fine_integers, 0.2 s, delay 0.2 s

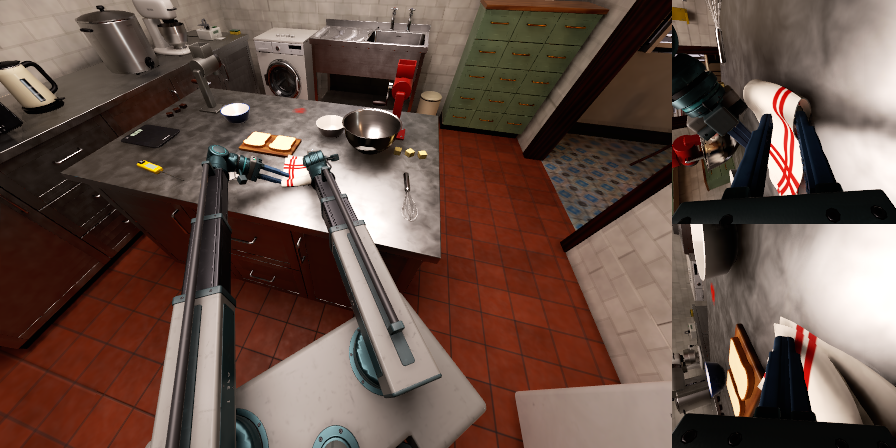R 796 -355 19, 78 -28 -55, -52 20 -83, 0. L 726 -202 32, -30 -81 -50, 6 51 -86, 25. Camera 26 -37 606, 54 -31 -78, -49 -87 0
79605,-35452,1897,-13503,19456,-10303,0,72576,-20219,3180,-2973,-25171,14232,2531

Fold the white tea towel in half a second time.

79626,-35435,1472,-13601,19586,-10177,0,72694,-21014,3570,-2913,-24969,14434,2531
